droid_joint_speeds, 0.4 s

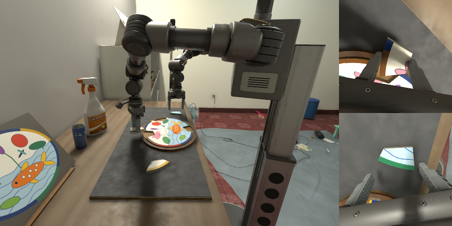R joints 93 31 -121 109 -61 -6 38, 470 -239 67, 0 0 -100, -80 -61 0, 89. L joints 96 14 -128 85 -55 9 29, 562 166 74, 0 0 -100, 73 -68 0, 53. Torso joints 871. Camera 153 883 449, 29 -89 -34, -95 -32 2

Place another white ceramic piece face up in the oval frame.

[-0.03, 0.06, -0.03, -0.08, 0.05, 0.00, -0.04, 0.20, 0.00, -0.02, 0.05, 0.17, -0.03, -0.10, -1.47, 0.59, -0.003]
